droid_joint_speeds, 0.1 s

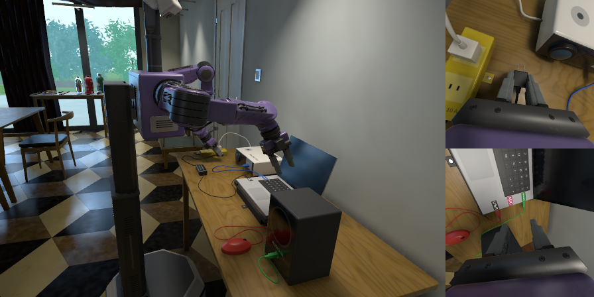R joints 73 104 98 132 40 81 -71, 413 -453 235, 38 -23 -90, 91 -8 40, 45. L joints 112 -16 -9 120 -28 56 -165, 466 234 51, 61 -10 -79, -1 -99 11, 27. Torso joints 828. Base. Camera -166 -1139 585, 41 86 -31, 91 -42 3

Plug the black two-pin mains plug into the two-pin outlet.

[0.00, 0.01, 0.00, 0.00, 0.01, -0.01, -0.01, 0.52, 0.09, 0.70, 0.05, 0.13, -0.31, 0.16, 0.89, 1.00, -0.002, 0.000, 0.000, 0.00]
